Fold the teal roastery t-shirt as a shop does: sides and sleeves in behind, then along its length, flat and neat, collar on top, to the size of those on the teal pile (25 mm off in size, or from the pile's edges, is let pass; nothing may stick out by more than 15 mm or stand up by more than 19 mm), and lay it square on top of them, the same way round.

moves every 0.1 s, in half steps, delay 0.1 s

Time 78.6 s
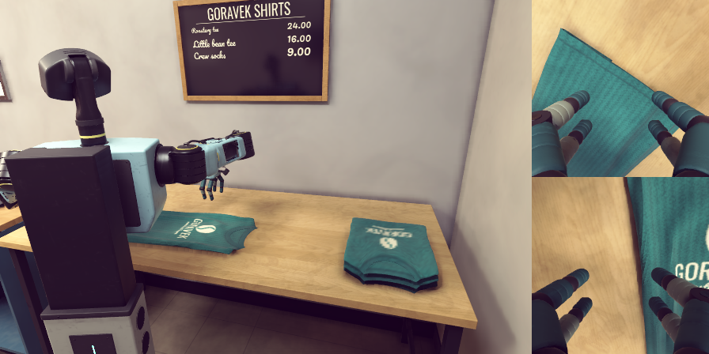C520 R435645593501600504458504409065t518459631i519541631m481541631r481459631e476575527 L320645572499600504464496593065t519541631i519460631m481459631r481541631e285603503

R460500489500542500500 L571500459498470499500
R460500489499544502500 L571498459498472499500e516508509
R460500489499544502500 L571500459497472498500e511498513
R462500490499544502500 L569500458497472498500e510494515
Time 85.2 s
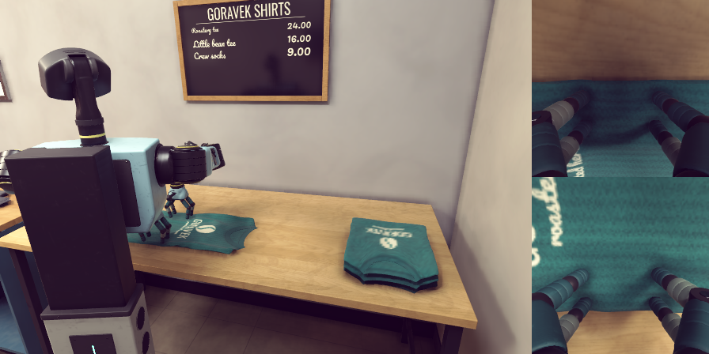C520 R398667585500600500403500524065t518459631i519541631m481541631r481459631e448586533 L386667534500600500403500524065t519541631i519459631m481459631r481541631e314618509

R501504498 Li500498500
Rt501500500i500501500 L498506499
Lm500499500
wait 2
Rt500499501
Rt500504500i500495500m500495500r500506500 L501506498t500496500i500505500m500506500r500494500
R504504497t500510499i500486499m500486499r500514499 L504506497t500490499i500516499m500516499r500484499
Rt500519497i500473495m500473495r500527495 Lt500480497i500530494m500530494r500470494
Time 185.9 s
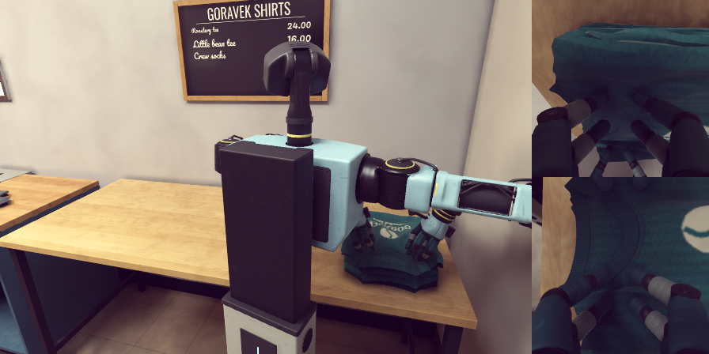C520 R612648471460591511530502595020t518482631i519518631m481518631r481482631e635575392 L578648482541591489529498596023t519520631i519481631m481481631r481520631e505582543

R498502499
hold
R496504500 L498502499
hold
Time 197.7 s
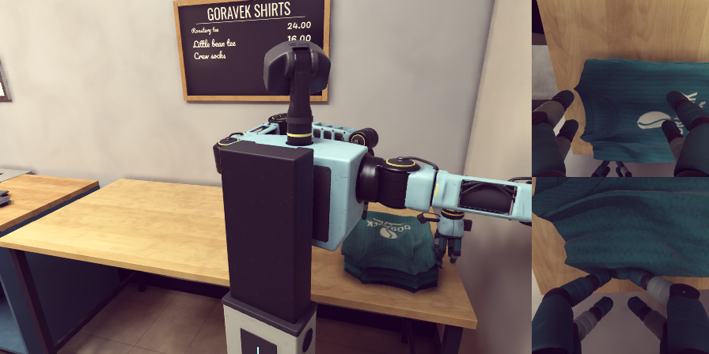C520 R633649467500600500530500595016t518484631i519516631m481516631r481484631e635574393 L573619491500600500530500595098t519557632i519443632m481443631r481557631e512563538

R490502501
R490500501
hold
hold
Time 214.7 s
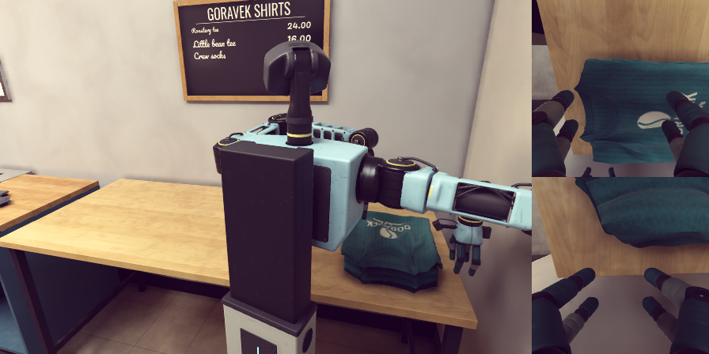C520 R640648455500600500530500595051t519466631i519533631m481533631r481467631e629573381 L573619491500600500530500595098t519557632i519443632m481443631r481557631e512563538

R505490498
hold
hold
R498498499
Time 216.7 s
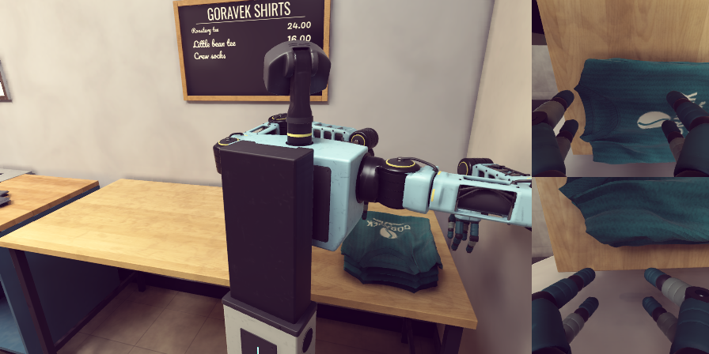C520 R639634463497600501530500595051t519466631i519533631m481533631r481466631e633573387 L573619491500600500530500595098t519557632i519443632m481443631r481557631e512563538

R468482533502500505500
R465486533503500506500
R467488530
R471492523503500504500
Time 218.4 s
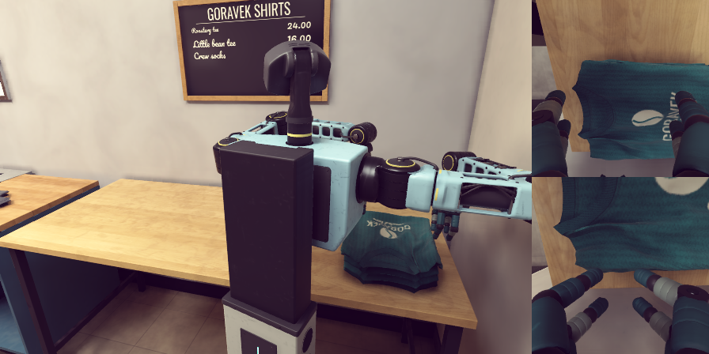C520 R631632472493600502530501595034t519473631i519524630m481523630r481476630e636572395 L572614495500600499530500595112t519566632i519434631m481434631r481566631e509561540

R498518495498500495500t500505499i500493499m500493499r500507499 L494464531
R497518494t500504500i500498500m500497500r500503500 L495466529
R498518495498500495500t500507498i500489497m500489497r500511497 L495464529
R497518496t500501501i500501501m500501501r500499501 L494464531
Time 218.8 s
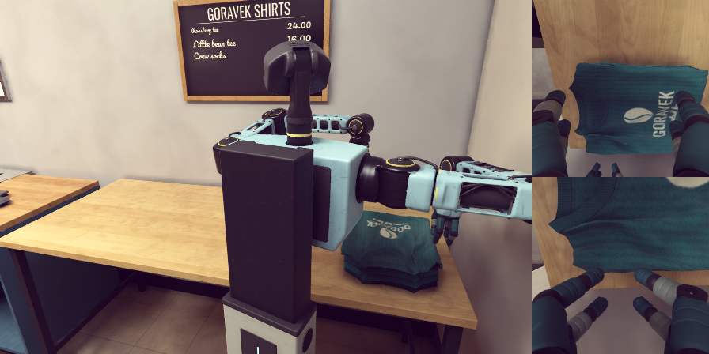C520 R631636471496600501530500595029t519476630i519522630m481522631r481478631e636573395 L572608500500600499530501595112t519566632i519434631m481434631r481566631e507559541

R497518496500500496500 L494466531
R496518495500500496500 L492466530
R497514494 L494470527
R498512495499500497500 L495474522
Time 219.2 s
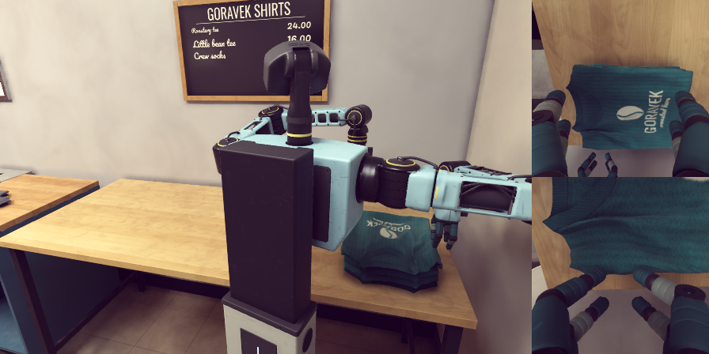C520 R631639471498600501530500595028t519477631i519522631m481522631r481478631e636573395 L571602506500600499530501595112t519566632i519434631m481434631r481566631e504557542

R497508496i500501500m500501500r500499500 L496482516
R498506499499500497500 L496486511
hold
hold
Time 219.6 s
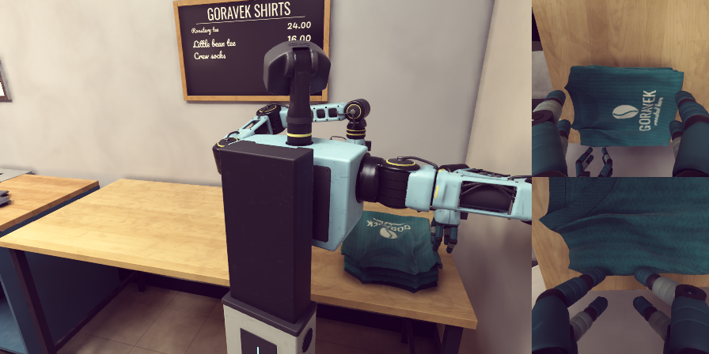C520 R631641470499600500530500595030t519477631i519523631m481523631r481477631e636573394 L571599509500600499530500595112t519566632i519434631m481434631r481566631e502555542

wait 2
R497500498
hold
R495502497
R492502498
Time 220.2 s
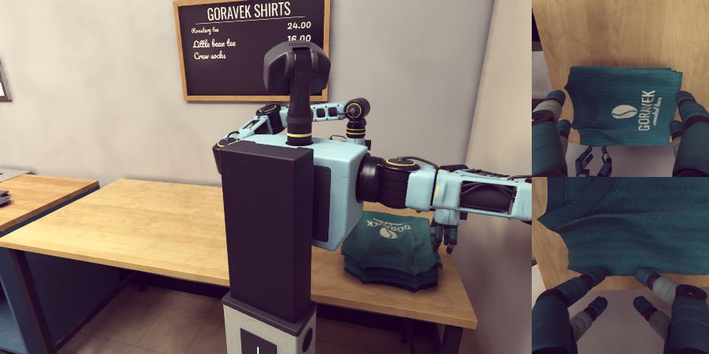C520 R631641470500600500530500595030t519477631i519523631m481523631r481477631e636573395 L571598510500600500530500595112t519566632i519434631m481434631r481566631e502555542

R489504496
R489506496
R490506497
R492508498
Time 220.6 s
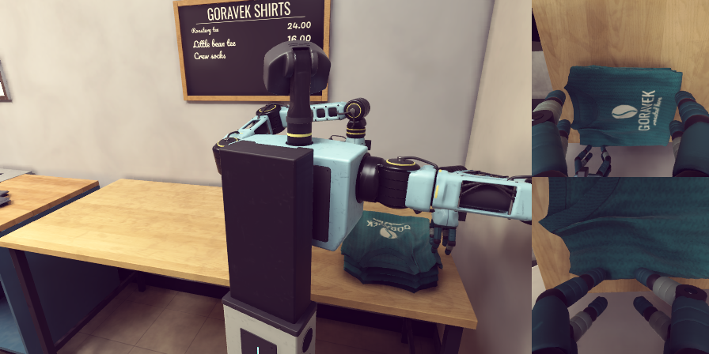C520 R630642470500600500530500595030t519477631i519523631m481523631r481477631e636574394 L571598510500600500530500595112t519566632i519434631m481434631r481566631e502555542

R494508499
R497510498
R498512499
R498512499
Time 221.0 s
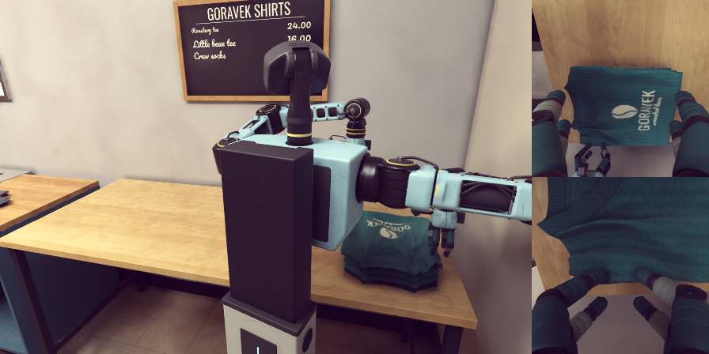C520 R629644469500600500530500595030t519477631i519523631m481523631r481477631e636574395 L571598510500600500530500595112t519566632i519434631m481434631r481566631e502555542

R500512500
R501510498
R501508498
R501506498
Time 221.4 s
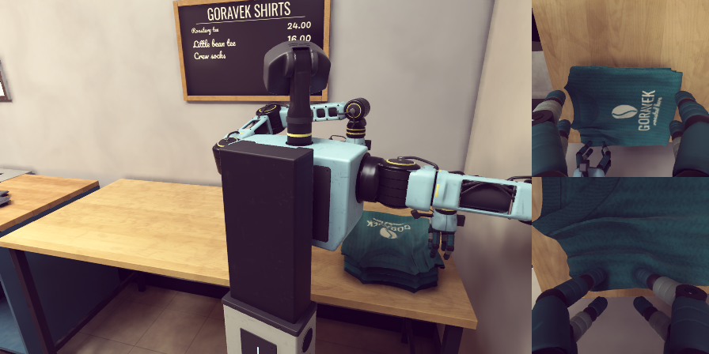C520 R630646469500600500530500595030t519477631i519523631m481523631r481477631e636574395 L571598510500600500530500595112t519566632i519434631m481434631r481566631e502555542

R501504498
R504504497
R504504497
R505504496
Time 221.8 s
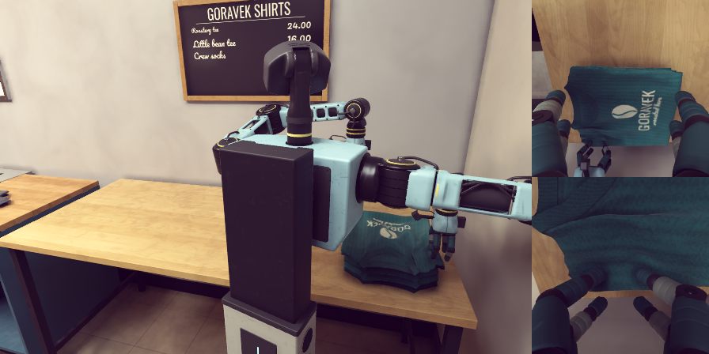C520 R630648469500600500530500595030t519477631i519523631m481523631r481477631e636574395 L571598510500600500530500595112t519566632i519434631m481434631r481566631e502555542

R504502497
hold
R501500498
hold
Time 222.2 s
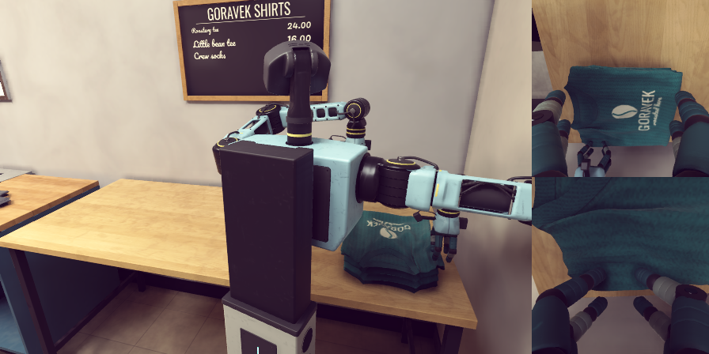C520 R631648469500600500530500595030t519477631i519523631m481523631r481477631e636574395 L571598510500600500530500595112t519566632i519434631m481434631r481566631e502555542

hold
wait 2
R497496501
hold
R498494499
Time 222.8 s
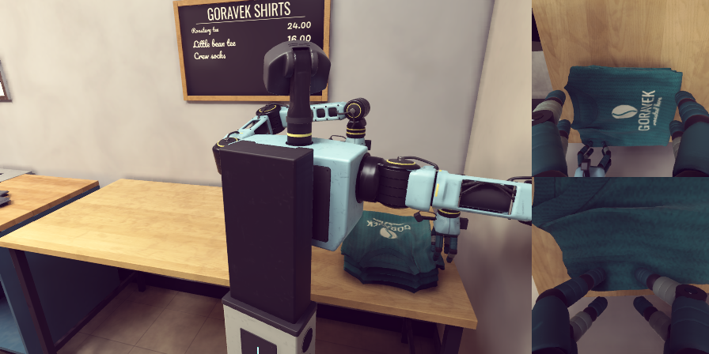C520 R632648469500600500530500595030t519477631i519523631m481523631r481477631e636574394 L571598510500600500530500595112t519566632i519434631m481434631r481566631e502555542

R498492499
R498488499
R500484500
R503482499
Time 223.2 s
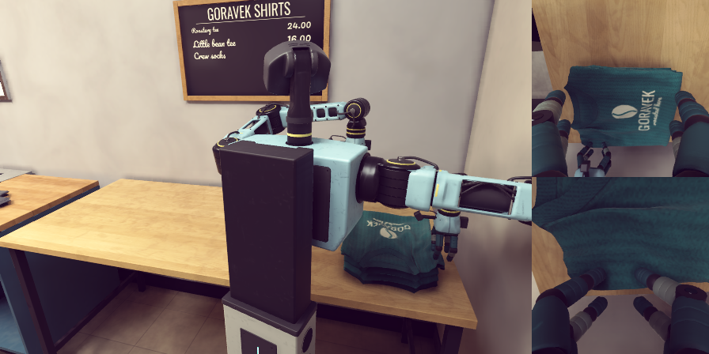C520 R632647469500600500530500595030t519477631i519523631m481523631r481477631e636574394 L571598510500600500530500595112t519566632i519434631m481434631r481566631e502555542

R503482499
R505482498
R508480498
R513478498
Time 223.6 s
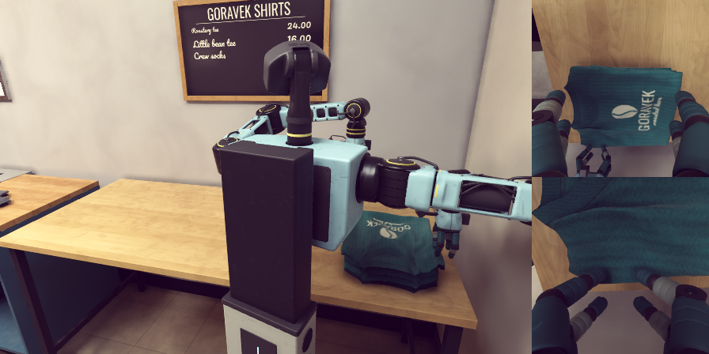C520 R633644469500600500530500595030t519477631i519523631m481523631r481477631e636574394 L571598510500600500530500595112t519566632i519434631m481434631r481566631e502555542

R515478497
R515482497
R518484496
R520488497
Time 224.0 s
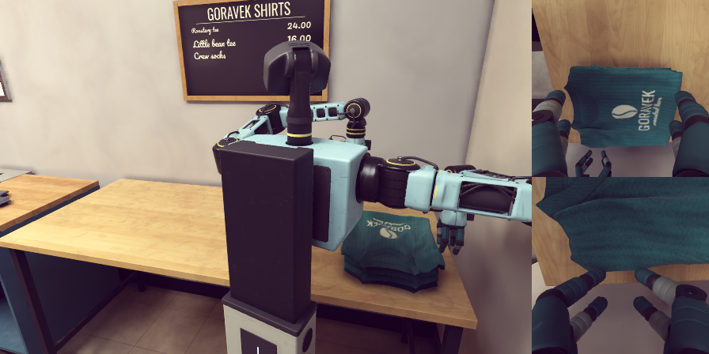C520 R635641468500600500530500595030t519477631i519523631m481523631r481477631e635573393 L571598510500600500530500595112t519566632i519434631m481434631r481566631e502555542

R520488497
R520490497
R522492498
R522494498
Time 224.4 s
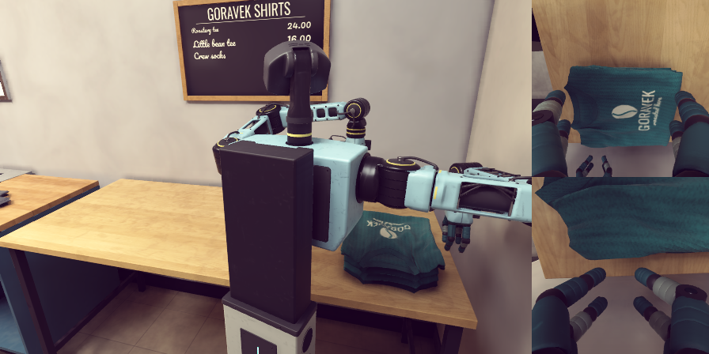C520 R639639468500600500530500595030t519477631i519523631m481523631r481477631e635573392 L571598510500600500530500595112t519566632i519434631m481434631r481566631e502555542

R519496499498500499500
R512496500
R507498499
hold
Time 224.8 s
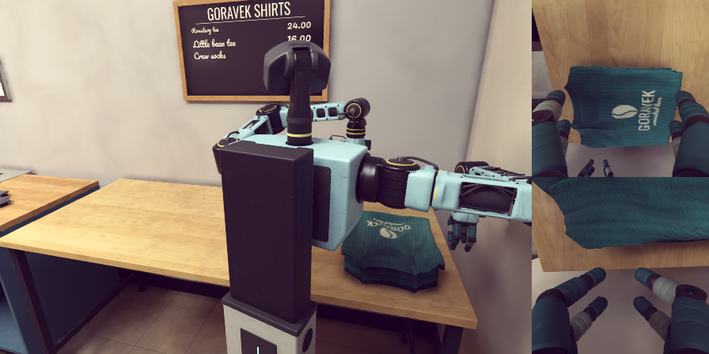C520 R643639468500600500530500595030t519477631i519523631m481523631r481477631e635573392 L571598510500600500530500595112t519566632i519434631m481434631r481566631e502555542

hold
R498498499
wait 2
Rt500504499i500495499m500495499r500505499
R498500499t500512496i500482494m500482494r500518494
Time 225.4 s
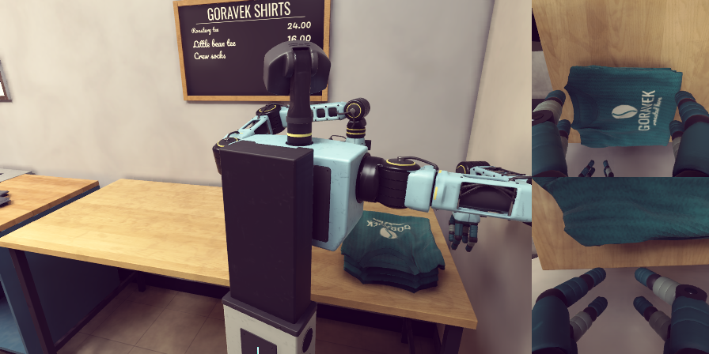C520 R644638468500600500530500595029t519477631i519523631m481523631r481477631e635573392 L571598510500600500530500595112t519566632i519434631m481434631r481566631e502555542

R497504498t500505499i500493498m500493498r500507498
R497508498t500512496i500482493m500482493r500518493
R497510498t500496502i500506503m500506503r500494503
R497510496m500508503
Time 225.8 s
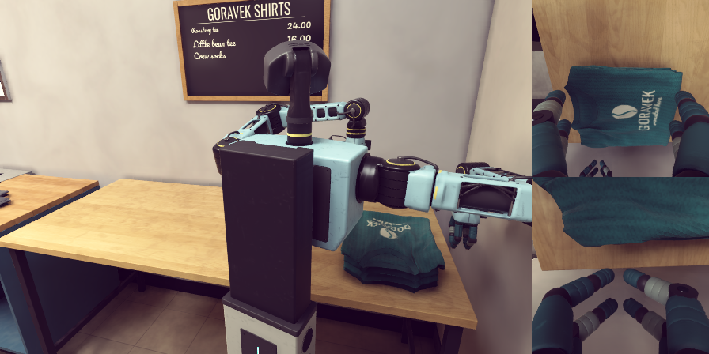C520 R644639468500600500530500595003t519488628i519508627m481508627r481492627e635573392 L571598510500600500530500595112t519566632i519434631m481434631r481566631e502555542

R497512496
R497512496
R497512496
R497512498
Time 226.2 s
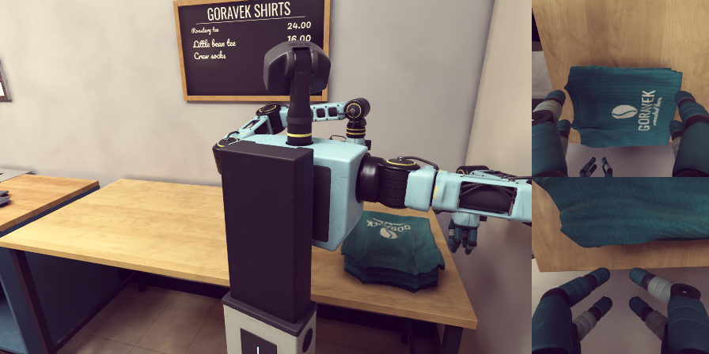C520 R644642467500600500530500595020t519482631i519518631m481518631r481482631e635573392 L571598510500600500530500595112t519566632i519434631m481434631r481566631e502555542

R497512496
R495512497
R496512495
R496512495
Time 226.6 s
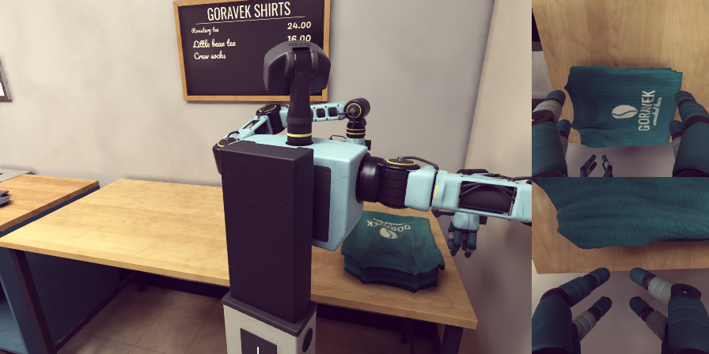C520 R644644467500600499530501595020t519481631i519518631m481518631r481482631e635573392 L571598510500600500530500595112t519566632i519434631m481434631r481566631e502555542

R497512496
R497512496
R495512497503500499500
R495512497
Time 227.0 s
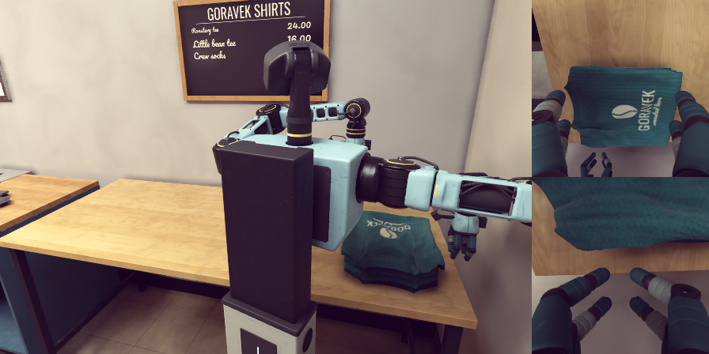C520 R643647466500600499530501595020t519481631i519518631m481518631r481482631e635574392 L571598510500600500530500595112t519566632i519434631m481434631r481566631e502555542

R495512497
R493512496
R493512496
R490510497
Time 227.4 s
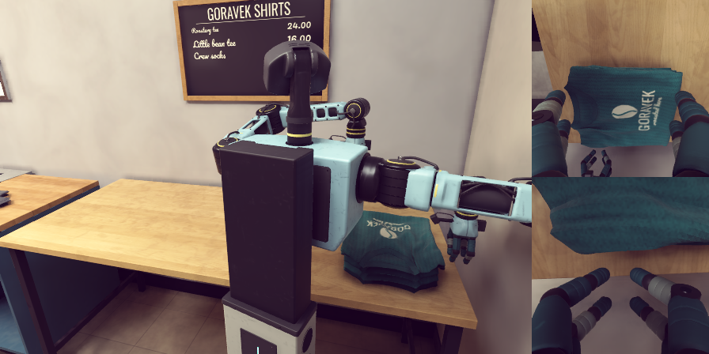C520 R643649466500600501530499595020t519481631i519518631m481518631r481482631e635574392 L571598510500600500530500595112t519566632i519434631m481434631r481566631e502555542

R490510497
R488508498
R487508499
R486506501
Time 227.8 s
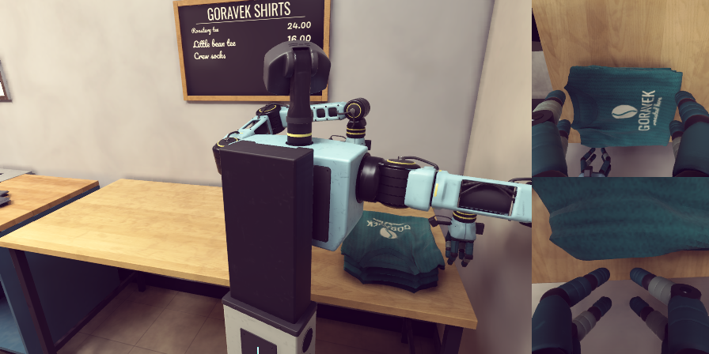C520 R641651465500600501530499595020t519481631i519518631m481518631r481482631e635574392 L571598510500600500530500595112t519566632i519434631m481434631r481566631e502555542

R486504501
R486502501
R486500501
R486498501
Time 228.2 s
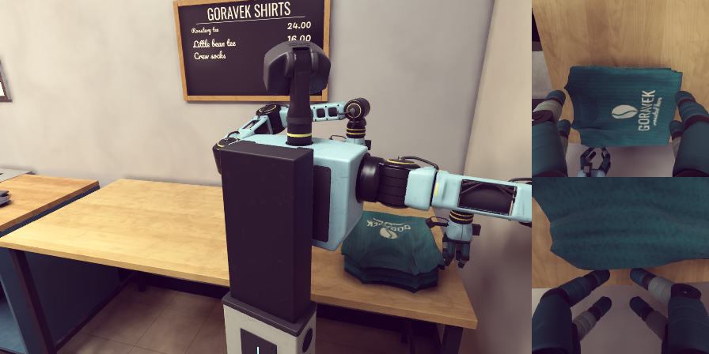C520 R639652466500600501530499595020t519481631i519518631m481518631r481482631e635574392 L571598510500600500530500595112t519566632i519434631m481434631r481566631e502555542

R486498501
R487498502
R487498502
R487498502
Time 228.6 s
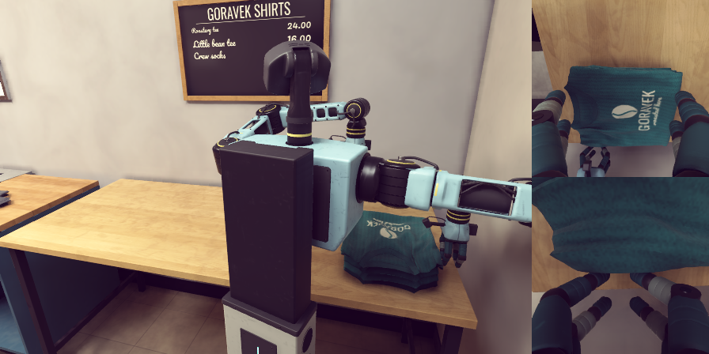C520 R637652466500600501530499595020t519481631i519518631m481518631r481482631e635574393 L571598510500600500530500595112t519566632i519434631m481434631r481566631e502555542

R487498502
R487498502
R489498503
R492498502
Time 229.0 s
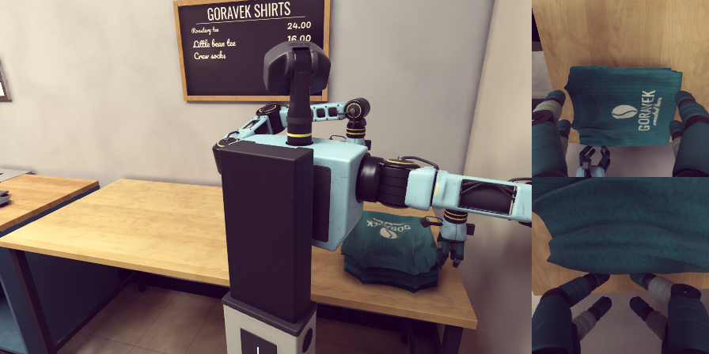C520 R636652467500600501530499595020t519481631i519518631m481518631r481482631e636575393 L571598510500600500530500595112t519566632i519434631m481434631r481566631e502555542

R492498502
hold
hold
hold
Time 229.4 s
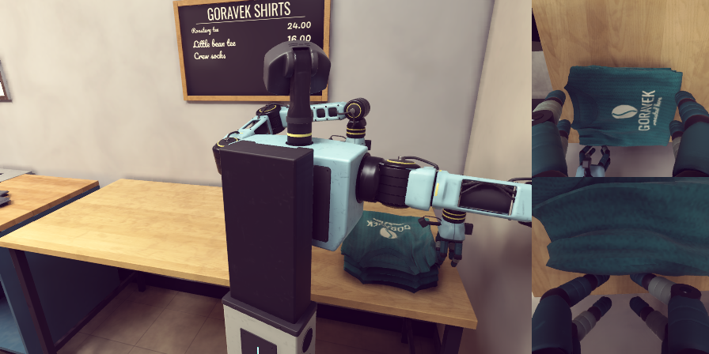C520 R635652467500600501530499595020t519481631i519518631m481518631r481482631e636575393 L571598510500600500530500595112t519566632i519434631m481434631r481566631e502555542

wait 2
R498500499
R501500498
R504498497
R506498497
R507498495
R509500496498500499500
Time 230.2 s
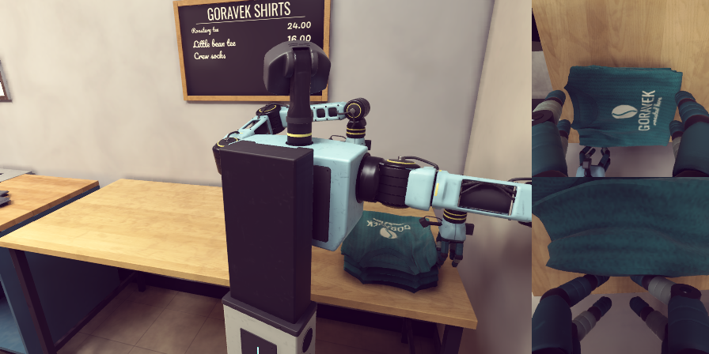C520 R636652467500600501530499595020t519481631i519518631m481518631r481482631e636575393 L571598510500600500530500595112t519566632i519434631m481434631r481566631e502555542

R509498496
R511498497
R511498497
R514496496
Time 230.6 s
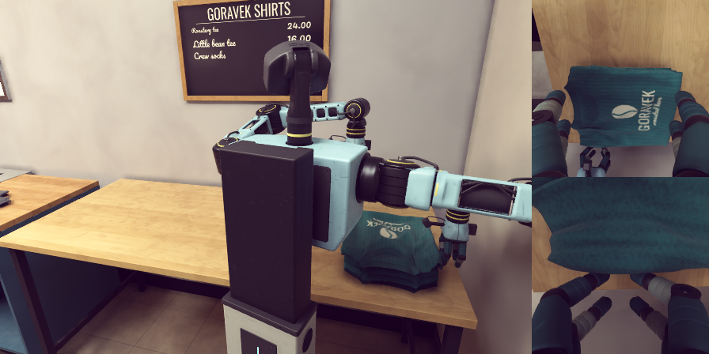C520 R638652466500600500530500595020t519481631i519518631m481518631r481482631e636574393 L571598510500600500530500595112t519566632i519434631m481434631r481566631e502555542

R516494495
R518490496
R518486496
R517484498500500500500
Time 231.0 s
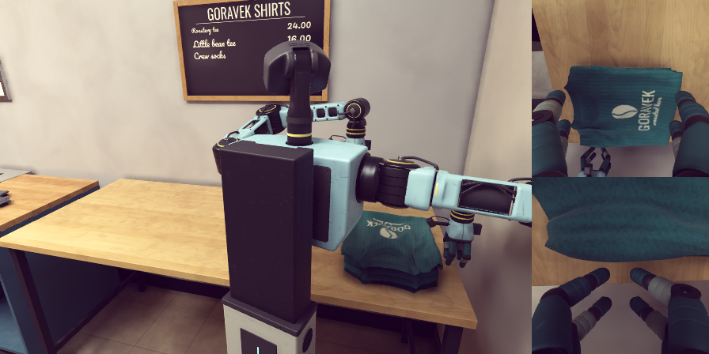C520 R641651466500600500530500595020t519481631i519518631m481518631r481482631e635574392 L571598510500600500530500595112t519566632i519434631m481434631r481566631e502555542

R514482499
R511482501
R507480504
R506480506
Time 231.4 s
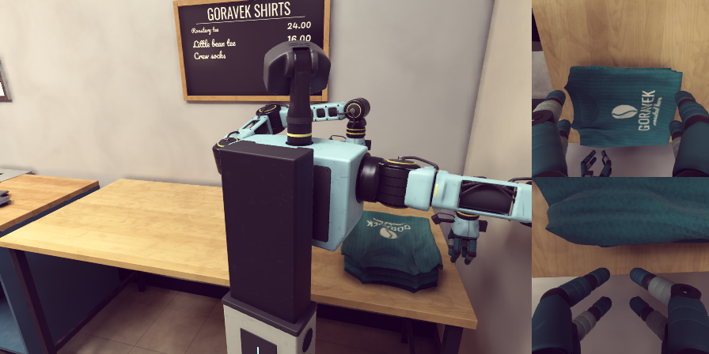C520 R644649465500600500530500595020t519481631i519518631m481518631r481482631e635574392 L571598510500600500530500595112t519566632i519434631m481434631r481566631e502555542

R503478506
R503480506
R502482505
R501486503
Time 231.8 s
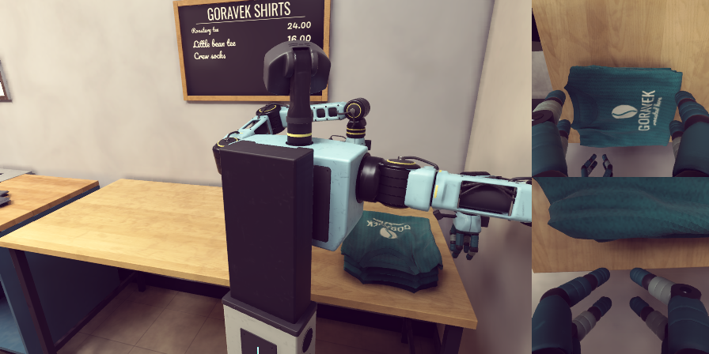C520 R645645467500600500530500595020t519481631i519518631m481518631r481482631e635574392 L571598510500600500530500595112t519566632i519434631m481434631r481566631e502555542

R499490502
hold
hold
hold
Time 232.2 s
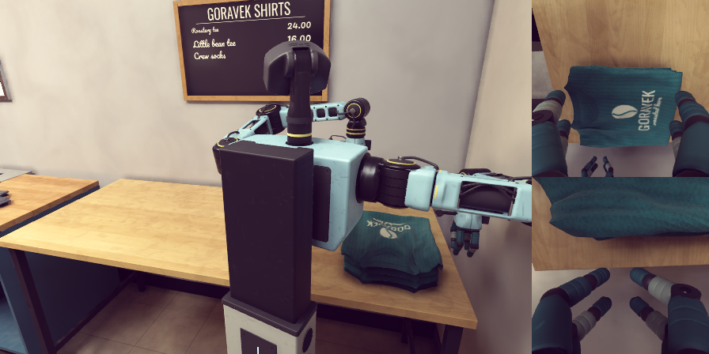C520 R645644467500600500530500595020t519481631i519518631m481518631r481482631e636573393 L571598510500600500530500595112t519566632i519434631m481434631r481566631e502555542

R496494500t500497500i500503500m500503500r500497500
R496490500t500495500i500506500m500506500r500494500
R493482501501500503500
R488474500t500495500i500506500m500505500r500494500
R485468503500500504500t500496500m500504500
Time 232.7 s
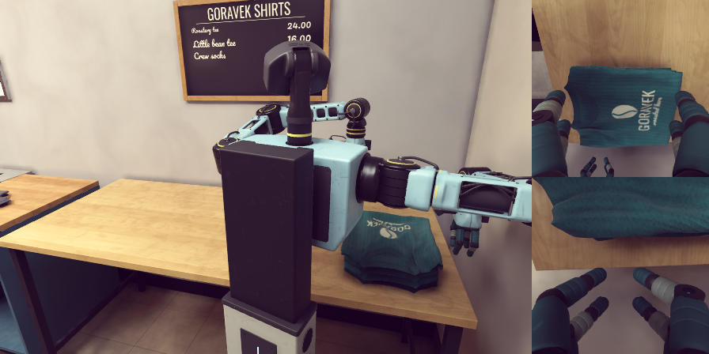C520 R645642467500600500530500595029t519477631i519522631m481523631r481478631e635573393 L571598510500600500530500595112t519566632i519434631m481434631r481566631e502555542

R482464504501500503500t500495500i500505500m500505500r500495500
R479464504502500505500t500496500i500504500m500504500r500496500
R477466503t500495500i500505500m500505500r500494500
R476468505502500505500i500505500m500504500
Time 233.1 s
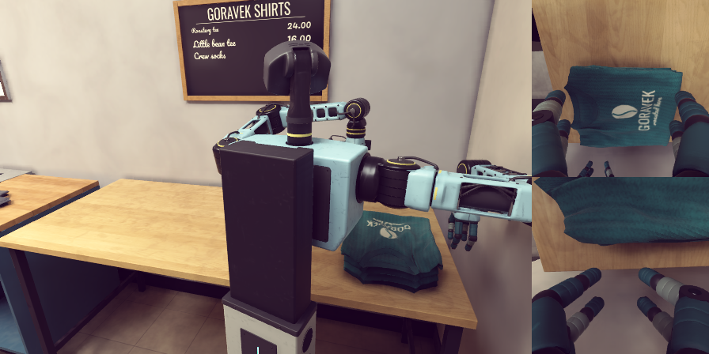C520 R643637468497600501530500595040t519472631i519528631m481528631r481472631e635573392 L571598510500600500530500595112t519566632i519434631m481434631r481566631e502555542

R476470505502500505500t500495500i500506500m500506500r500495500
R474470506501500507500t500496500r500496500
R471472507501500507500t500495500i500505500m500506500r500495500
R469472506501500507500t500496500i500504500r500495500
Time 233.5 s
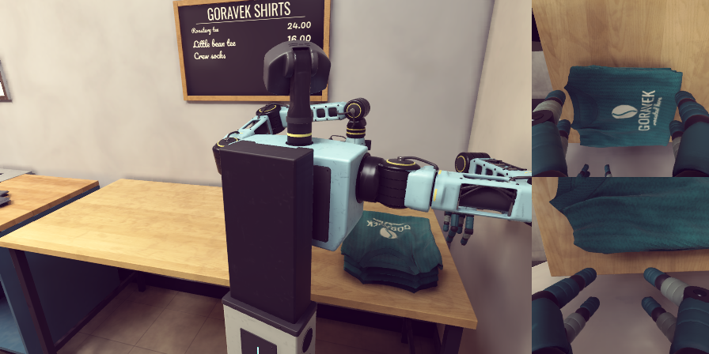C520 R639631469494600502530500595051t519467631i519533631m481533631r481467631e635572392 L571598510500600500530500595112t519566632i519434631m481434631r481566631e502555542

R468472508502500505500t500495500i500506500m500505500r500494500
R469476506502500505500t500496500m500504500
R471478507502500505500t500495500i500506500m500506500r500495500
R476484505502500505500t500496500r500496500
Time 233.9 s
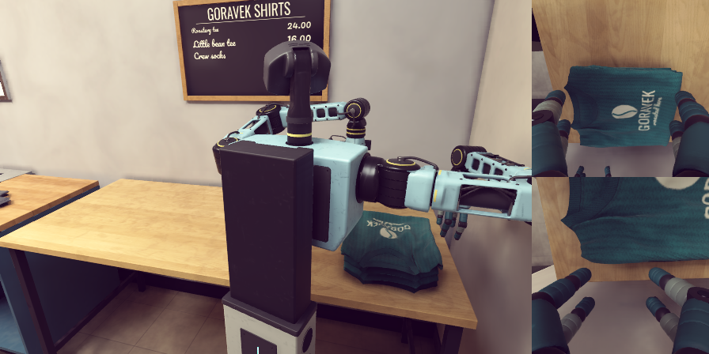C520 R634627470491600502530501595061t519461631i519539631m481538631r481461631e635572393 L571598510500600500530500595112t519566632i519434631m481434631r481566631e502555542

R482488504
hold
hold
hold
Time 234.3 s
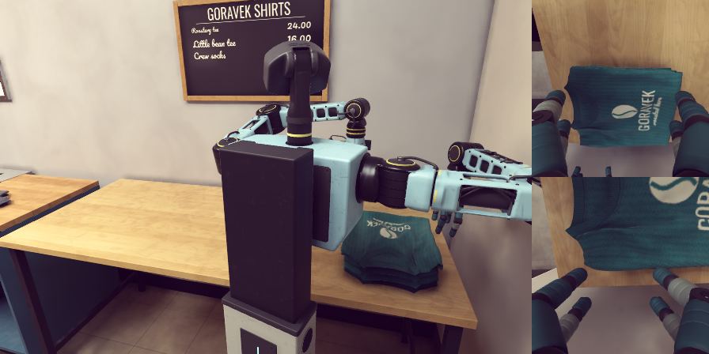C520 R631625471488599503530501595069t519457631i519542631m481542631r481458631e636572393 L571598510500600500530500595112t519566632i519434631m481434631r481566631e502555542

hold
R496496503502500501500t500497500i500503500m500503500r500496500
R494492506501500503500t500494500i500506500m500506500r500494500
R492484510502500505500r500494500
R491476516502500508500t500495500i500506500m500506500r500494500
R490470522503500511500t500496500i500505500m500505500r500495500
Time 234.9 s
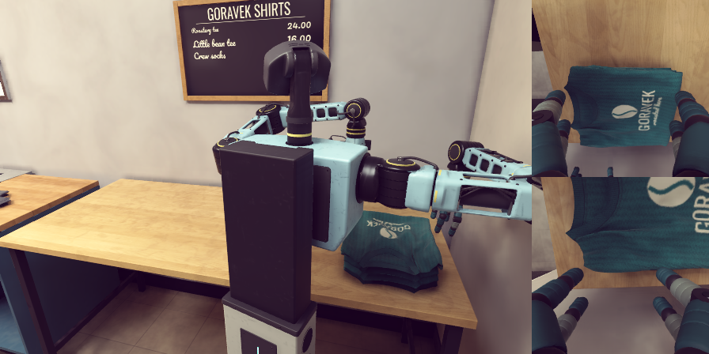C520 R630624472487599503530501595076t519453631i519546631m481546631r481454632e636572394 L571598510500600500530500595112t519566632i519434631m481434631r481566631e502555542

R489464528504500514500t500494500i500506500m500506500r500494500
R488460530504500514500m500505500
R487458532504500514500t500494500i500506500m500506500r500494500
R486458529506500515500
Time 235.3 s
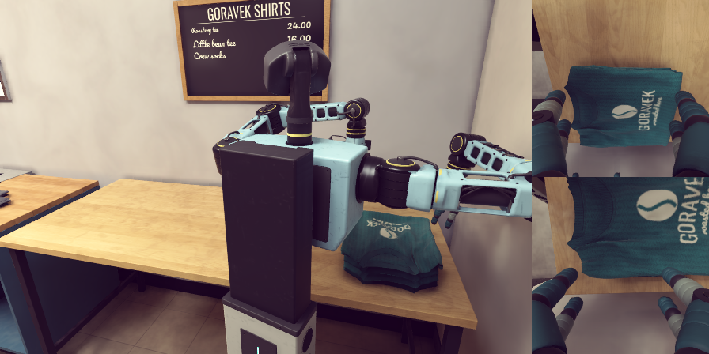C520 R629618477479598505530501595090t519446631i519553632m481553631r481447632e638571398 L571598510500600500530500595112t519566632i519434631m481434631r481566631e502555542

R485460531506500515500t500495500i500506500m500506500r500494500
R486460529506500515500
R488460530504500514500t500495500i500506500m500506500r500494500
R488460530504500514500
